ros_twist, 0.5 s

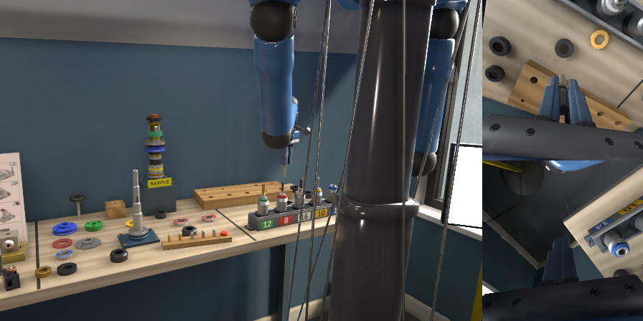R 379 -238 182, 0 0 -100, 8 100 0, 0. L 541 43 190, 0 0 -100, -59 81 0, 13. Base. Camera -901 425 548, 96 -13 -24, -13 -99 2

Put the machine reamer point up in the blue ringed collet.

right_twist: {linear: {x: 0.000, y: 0.000, z: 0.000}, angular: {x: 0.00, y: 0.00, z: 0.00}}
right_gripper: {position: 0.000}
left_twist: {linear: {x: 0.000, y: 0.000, z: 0.000}, angular: {x: 0.00, y: 0.00, z: 0.00}}
left_gripper: {position: 0.000}
cmd_vel: {linear: {x: -0.117, y: -0.040}, angular: {z: -0.468}}
